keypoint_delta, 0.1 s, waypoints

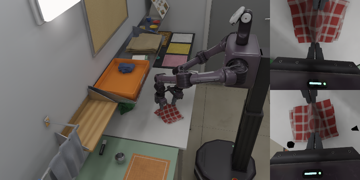R 198 1228 1450, -29 95 -10, -42 -3 91, 2. L 104 1230 1404, 6 100 6, 43 3 -90, 2. Base. Camera 1324, -5 59 80, 100 8 0

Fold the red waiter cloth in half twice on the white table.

R502525497494500509498500501 L500525498495500511498499502 B501500500
